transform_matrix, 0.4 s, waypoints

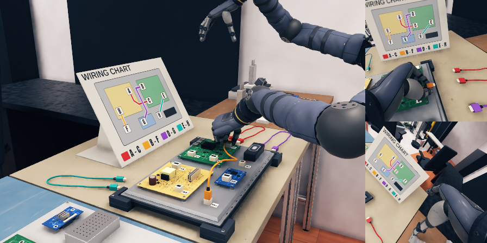R 605 -165 340, 0 0 -100, 100 0 0, 96, tips 15 -12 123, 21 106 124, 4 106 125, -13 107 122, -28 104 102. L 515 102 52, -5 -47 -88, -99 12 -1, 2, tips 15 -33 125, 15 -59 127, 7 -43 74, -10 -40 66, -22 -39 60. Camera 383 1068 425, 26 -91 -31, -96 -28 0
right matrix: 0.000 1.000 0.000 0.605 1.000 0.000 0.000 -0.165 0.000 0.000 -1.000 0.340; gripper: 0.096; thumb: 0.015 -0.012 0.123; index: 0.021 0.106 0.124; middle: 0.004 0.106 0.125; ring: -0.013 0.107 0.122; little: -0.028 0.104 0.102
left matrix: -0.112 -0.992 -0.052 0.515 -0.876 0.123 -0.466 0.102 0.469 -0.007 -0.883 0.052; gripper: 0.002; thumb: 0.015 -0.033 0.125; index: 0.015 -0.059 0.127; middle: 0.007 -0.043 0.074; ring: -0.010 -0.040 0.066; little: -0.022 -0.039 0.060

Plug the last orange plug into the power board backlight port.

right matrix: -0.001 1.000 0.000 0.606 1.000 0.001 0.000 -0.165 0.000 0.000 -1.000 0.340
left matrix: -0.113 -0.992 -0.050 0.515 -0.876 0.123 -0.466 0.102 0.469 -0.009 -0.883 0.051; gripper: 0.000; thumb: 0.016 -0.048 0.120; index: 0.018 -0.043 0.121; middle: 0.007 -0.043 0.071; ring: -0.010 -0.040 0.063; little: -0.020 -0.039 0.056
